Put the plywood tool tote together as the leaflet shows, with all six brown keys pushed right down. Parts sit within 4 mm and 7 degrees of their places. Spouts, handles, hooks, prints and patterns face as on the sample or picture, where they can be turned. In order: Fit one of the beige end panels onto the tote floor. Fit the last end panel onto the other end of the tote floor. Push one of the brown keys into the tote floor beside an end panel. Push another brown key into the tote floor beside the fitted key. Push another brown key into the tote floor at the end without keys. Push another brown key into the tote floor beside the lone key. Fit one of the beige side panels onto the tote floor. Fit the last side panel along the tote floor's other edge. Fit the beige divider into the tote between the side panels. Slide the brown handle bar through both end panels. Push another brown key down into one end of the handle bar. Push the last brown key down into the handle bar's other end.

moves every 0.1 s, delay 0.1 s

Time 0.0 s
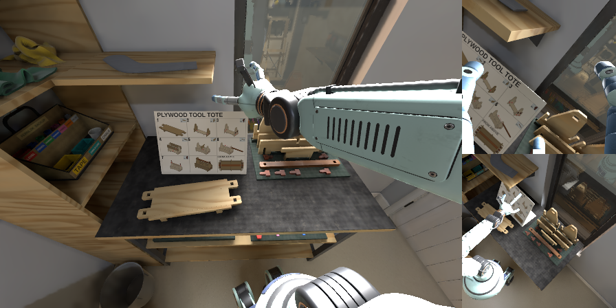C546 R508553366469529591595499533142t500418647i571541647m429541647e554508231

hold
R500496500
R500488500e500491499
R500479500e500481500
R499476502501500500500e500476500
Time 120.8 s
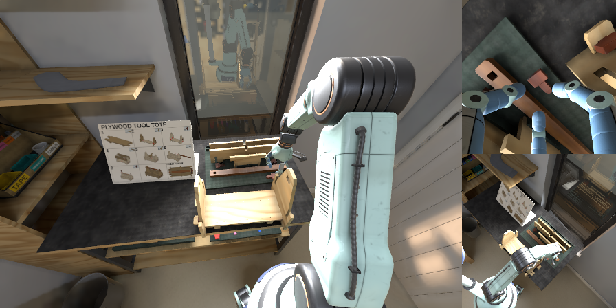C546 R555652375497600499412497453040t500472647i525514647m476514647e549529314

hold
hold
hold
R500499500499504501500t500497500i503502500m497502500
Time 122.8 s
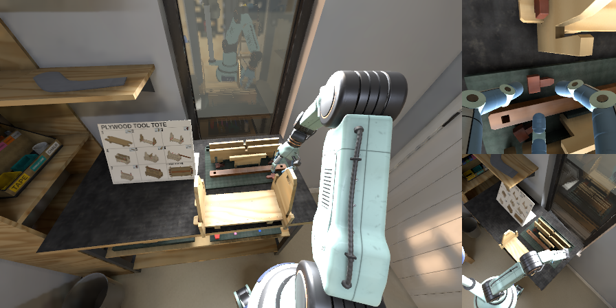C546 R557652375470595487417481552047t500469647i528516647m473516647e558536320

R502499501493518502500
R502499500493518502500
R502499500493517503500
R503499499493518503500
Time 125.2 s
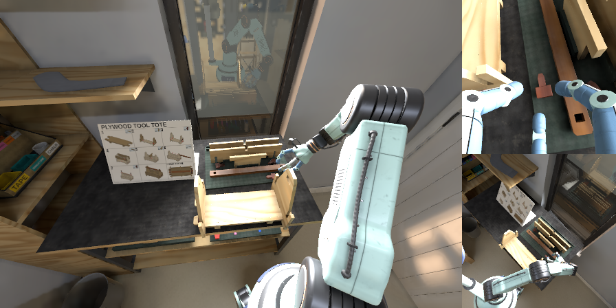C546 R562648374433574493546549574047t500469647i528516647m473516647e574543322

R501500500488515503500
R502500500489515503500
R502499500489515504500
R502500499488514504500
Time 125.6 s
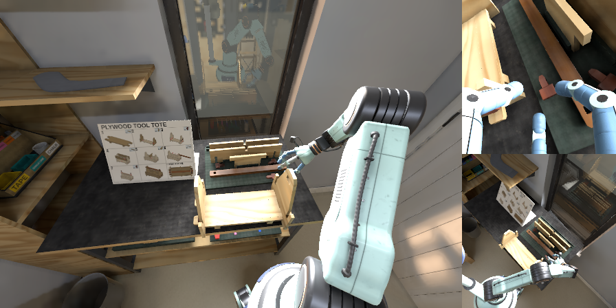C546 R562648374428570497558562553047t500469647i528516647m473516647e576544322

R502500500487514504500
R501501500488514504500
R501501499488515505500
R502500499488514505500
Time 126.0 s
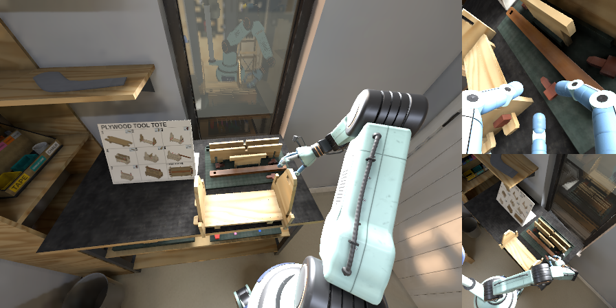C546 R563648374423564500562574527047t500469647i528516647m473516647e579546322

R502501500487514504500
R501503500488513504500
R501506499490512504500
R501512499493508503500
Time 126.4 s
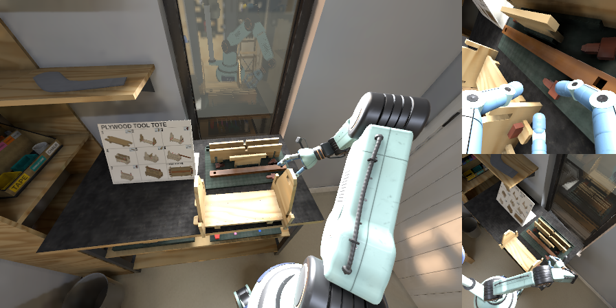C546 R563649374420560504560580501047t500469647i528516647m473516647e581548323

R500516500496504501500
R500511500
R500504500500501500500
hold
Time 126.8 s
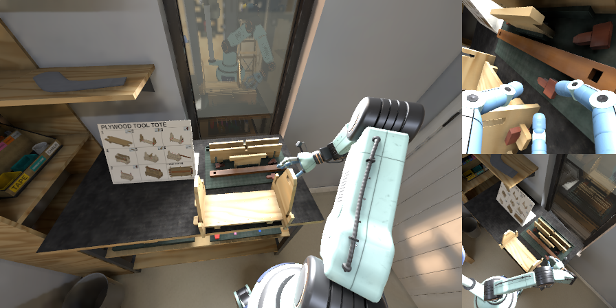C546 R564654374419559506558581496047t500469647i528516647m473516647e582551324

hold
R496501500500498496500
R493503500500496492500
R489504499501494488500
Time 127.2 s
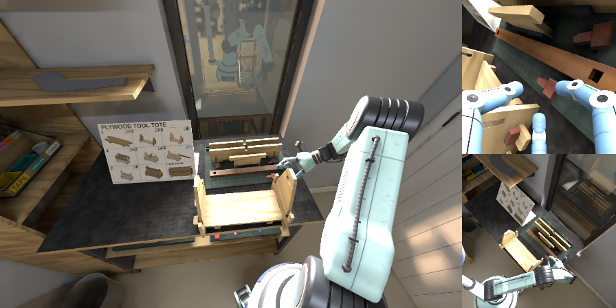C546 R562654374422563504563578497047t500469647i528516647m473516647e580549324

R487504499501493485500
R486504499501493483500
R486504500500493483500
R486505500500493484500
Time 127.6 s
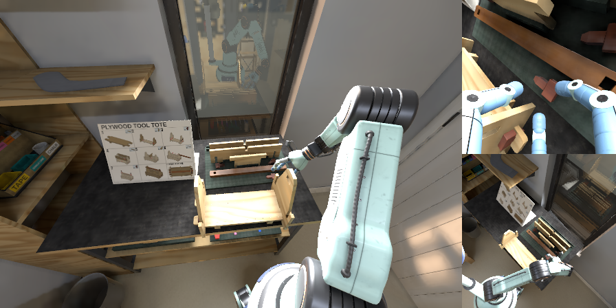C546 R557657374439579497579561505047t500469647i528516647m473516647e570543323

R488505500501494486500
R492508499501496490500
R495511499500498494500
R498513500
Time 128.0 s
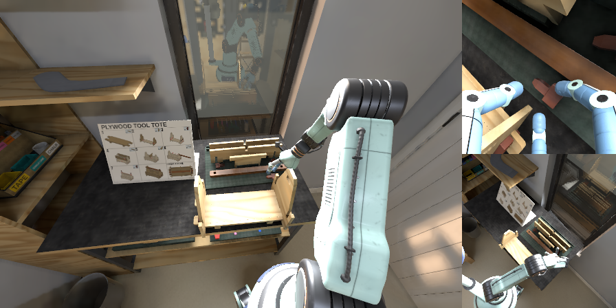C546 R553660373453588494587548511047t500469647i528516647m473516647e564541323

R499512500
R500508500
hold
Ri503505501
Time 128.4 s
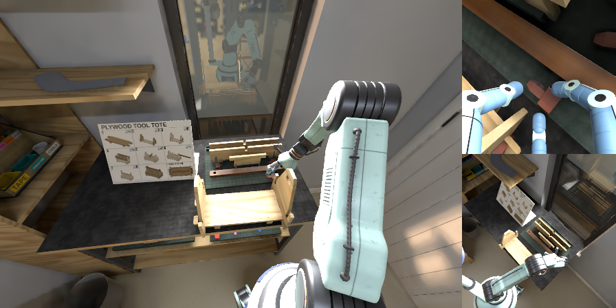C546 R553663374454588495588547512044t500469647i525511646m473516647e563542324

Ri504506501
Rt500505500i498502502m504497500
R499504500498499501500i498502501
Rt500505500i497501501m504497500
R498504499t500502500i499503501m502499500
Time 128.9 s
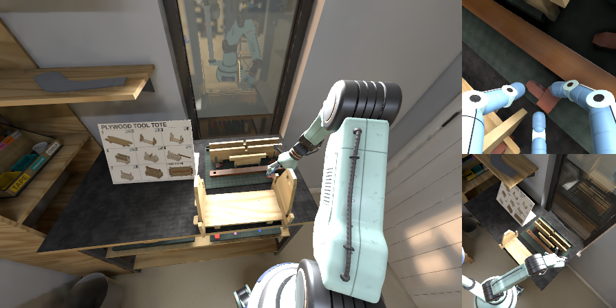C546 R554663374454588495588547512037t500473647i523510646m476514647e563542324

Rt500504499i495500499m505497498
Rt500508497i489497497m511494496
Rt500509497i489497496m511494495
Rt500507497i489497496m512495495
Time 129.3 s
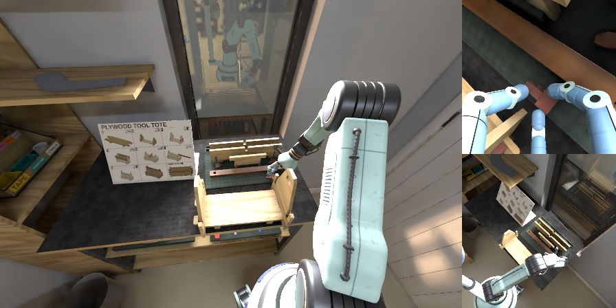C546 R553664373453588495588547512027t500480645i519507645m478510646e563542324

Rt500504498i489498496m512496495
Rt500493503i502505502m500504502
R500501499i502506503m500505503
R500501496i502507503m499506503
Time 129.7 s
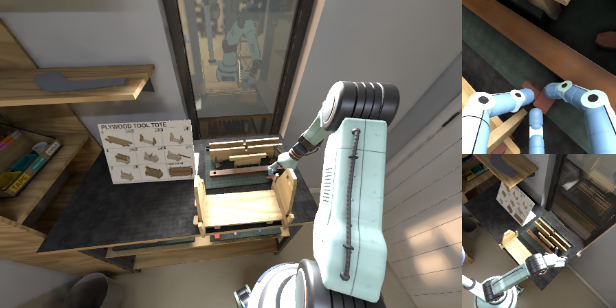C546 R553664373453588494587547512025t500481645i520506645m480508645e563542324

R501502493i502508503m500507502
R501503491i501508502
R501502492i498507501m502503500
R500501495i497504500m502501500
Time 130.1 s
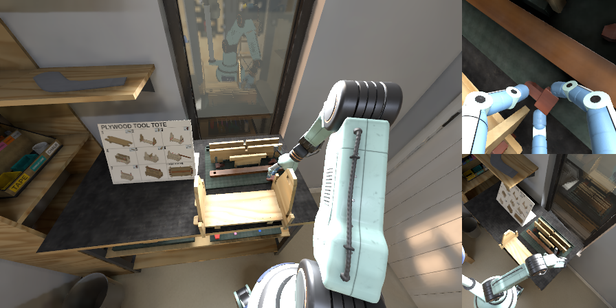C546 R553664371453588494587547512035t500477646i524513648m478515648e564541323

Ri496504499m502500499
R500502499i495503499m503499499
Rm503498499
Rt500493500i500506499m497501499
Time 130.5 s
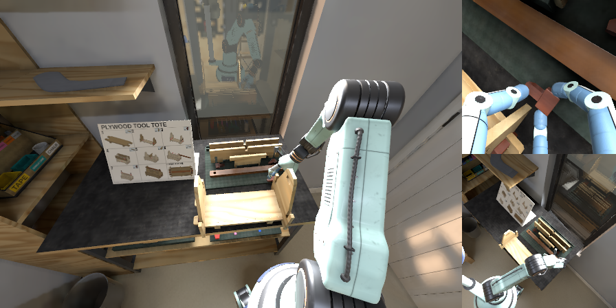C546 R553664370453588494587547512035t500477646i523513647m478515648e564541323

R500501499t500492500i503507499m495502498
Ri504507499m495503498
Ri504506500m496501499
Ri504505500m498500500
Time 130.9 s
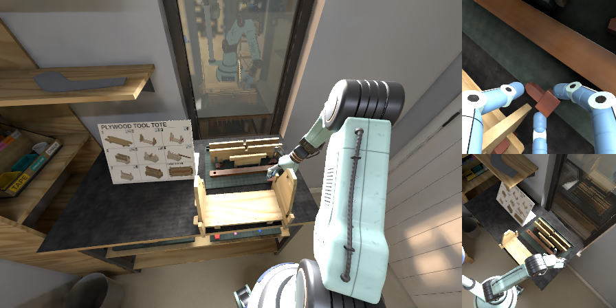C546 R553664370453588494587547512045t500469646i524516645m474516646e564541323

Ri504505501m499499501
Ri505504502
R501501500500502503500
R502501500499503507500i505503502m501500500
R502501501499505512500i505503502
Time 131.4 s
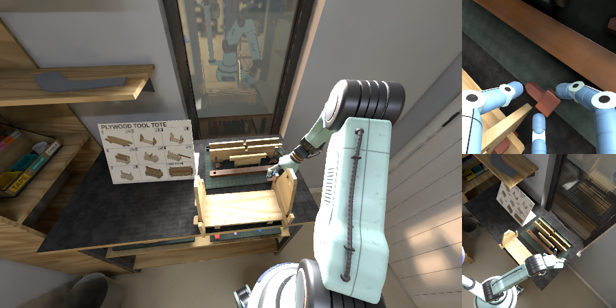C546 R554664370450587495586550510047t500469646i526517646m472516647e566542324

R502502501499506515500
R503502500499507516500i505503502
R503502500499507517500
R502502501500506516500i505504502
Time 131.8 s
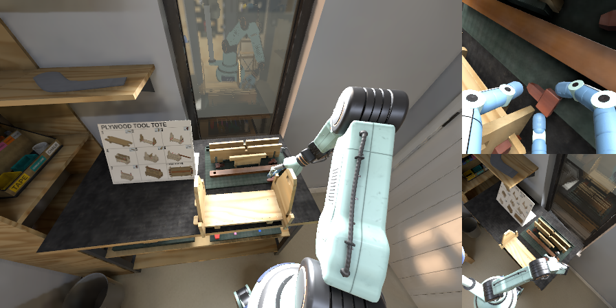C546 R555664370433574499574567502047t500469646i527516646m473516647e574548326

R502501501500506515500i504504503
R501501501500505511500
R501502500499503508500i504504502
hold
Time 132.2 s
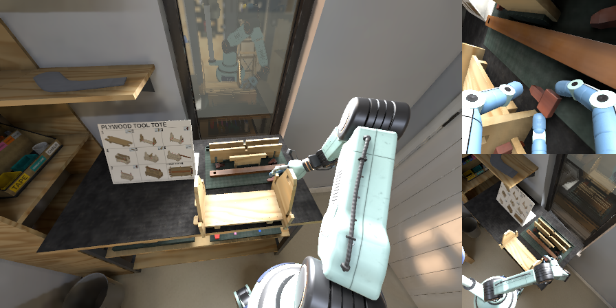C546 R555663370421561505561580498047t500469646i528515647m473516647e580554327

R499501500500501502500
hold
Ri503505501
Rt500504500i495500500m504497500
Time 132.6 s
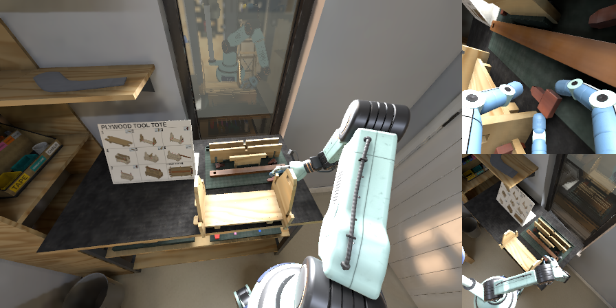C546 R555663370419558506558581497047t500469646i529515647m473516647e580554327

Ri494498500
Rt500504500i494498499m504497500
Rt500504500i495498499m504498500
Rt500502500i496498499m503499499
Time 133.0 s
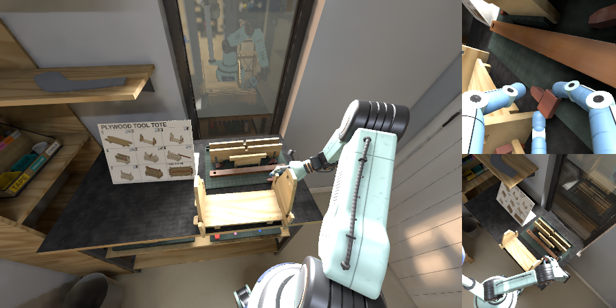C546 R555664370419558505558581497038t500473646i524513647m476513647e580554327

Rt500505498i491495497m508496497
Rt500509497i486492494m514493494
Rt500510496i483492492m516492493
hold
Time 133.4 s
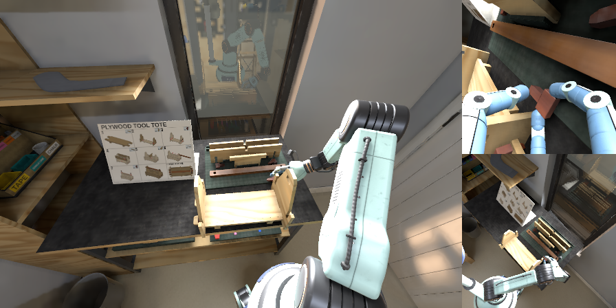C546 R555664370419558505558581497028t500481644i521508646m478509646e580554327

Rt500502499i486496494m515496494
R500499500t500492504i500505502m501504501
R501490500501499500500
R502482500502498500500i500506502m502505501
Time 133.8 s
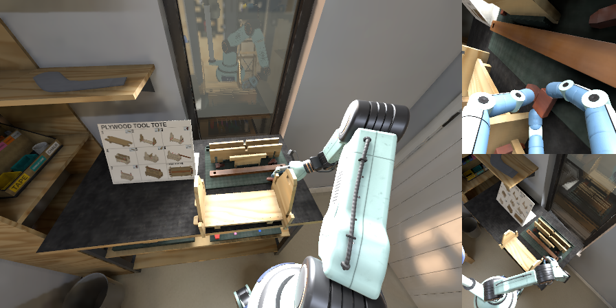C546 R555663370419558505558581497029t500481645i522509646m477509646e580553327

R504483501506495499500i498504500m504504500
R507487501510491499500i497503500
R509490502512488499500m505502499
R510493501513487499500i496500499
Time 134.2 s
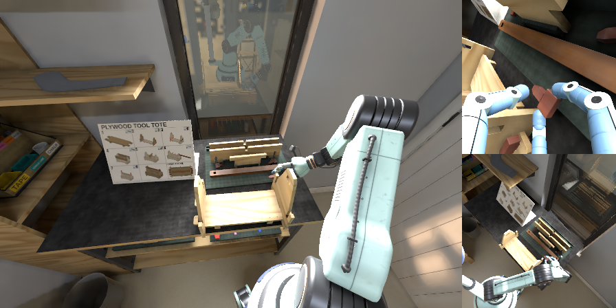C546 R557656370419559504559580512035t500477646i523515648m478514647e580550324

R509495501514487499500i495499498m505499499
R509496499515488499500i494498498
R509496498515488499500i494498498m505498499
R509496496514487499500i494497498m506498499
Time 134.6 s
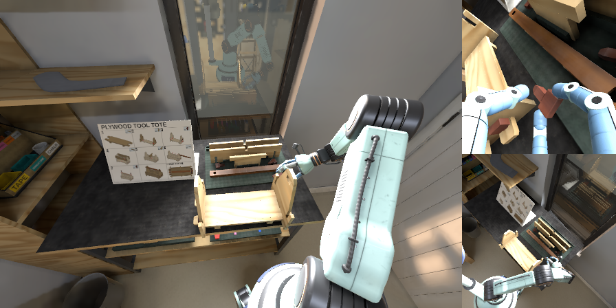C546 R561654370420560502556573539035t500477646i523514648m478514648e581549323

R508496495514487499500m506497498
R507497494514487499500i493497498
R507497493514487499500m507498497
R506497492514487500500i493497497
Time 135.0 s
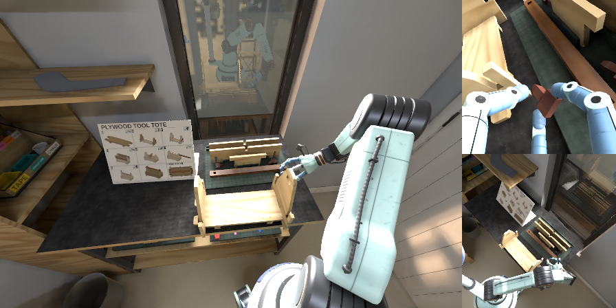C546 R565652368421561499547561564033t500477646i522513647m478512648e582548322

R506498491514487500500i492498497
R505498490514487499500i492498497
R505498490514487499500m508498497
R504498489513487499500i492499497
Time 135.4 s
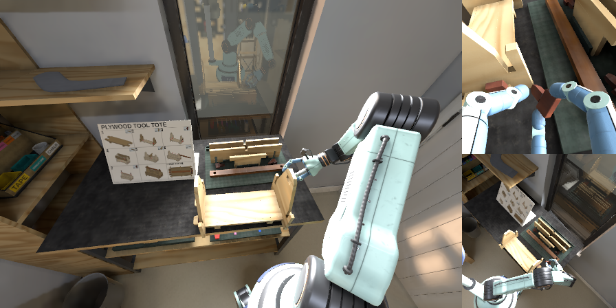C546 R567651364422563497533545583032t500477646i522511647m478512647e583546320

R503499489513487499500i491499497
R503498488514487499500m509499497
R503499487514486499500
R503499488513486500500m510499497
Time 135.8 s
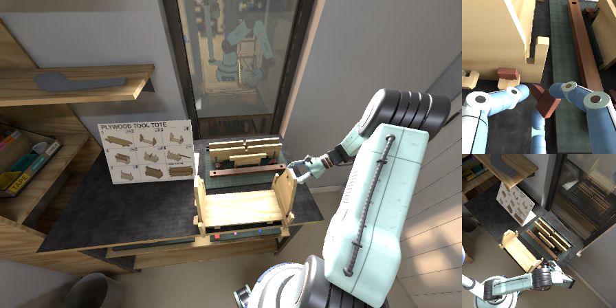C546 R569651358424565495516526595032t500477646i522511646m478511647e583543318

R503499488513486500500
R503498487513487499500i490499497
R502498487513487499500m511499497
R502499487513486500500m511500497
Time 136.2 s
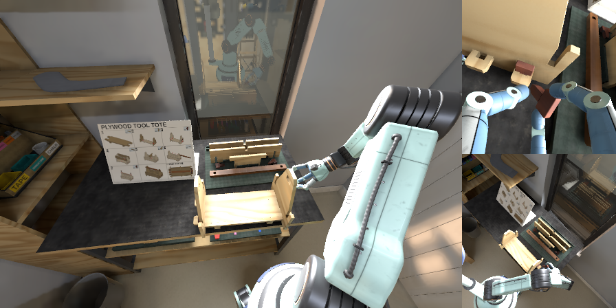C546 R570650353426567493496506600032t500477646i522511646m478511647e582540315

R502499488513486500500
R502499488513486499500i489500497
R501499487513485499500m512499496
R501499487513485500500
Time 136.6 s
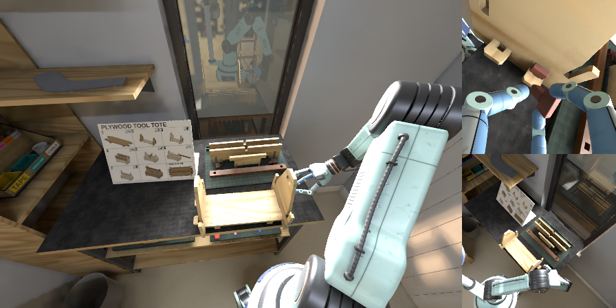C546 R571650347428569491475486596032t500477646i522512647m478512647e582537313

R501500487512486500500
R501500487512486499500i488499497
R501499488512485499500m513499496
R501499488512485500500i488498497
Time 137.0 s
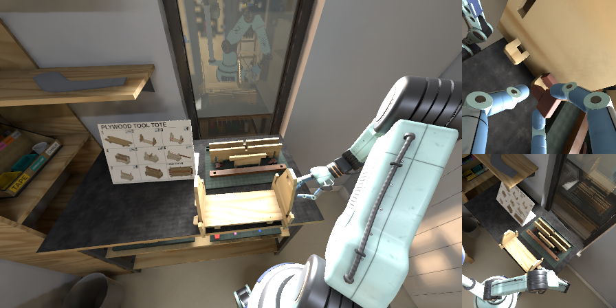C546 R571650342431572489455469584032t500477646i522513647m478512647e581534310

R501500488512485500500i488498496
R500500488512485500500
R500500488512485499500i487497495m513498495
R499500489512486499500m514498495
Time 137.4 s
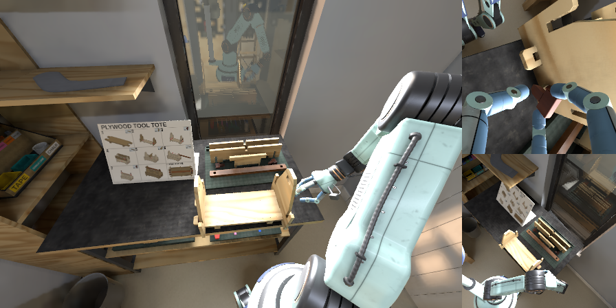C546 R572650336434574487438456565032t500477646i522513647m478512647e579532308

R499500489512485500500
R498500490511485500500
R498500490511485500500i486498495
R497500491511485500500
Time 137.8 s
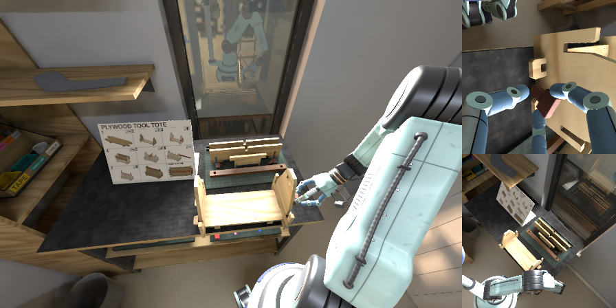C546 R571650332437577487426447540032t500477646i522512647m478512647e578529305

R497501491511485499500m515498495
R496500492511485499500
R493500492511485500500m515498494
R491501493509487500500i486497494
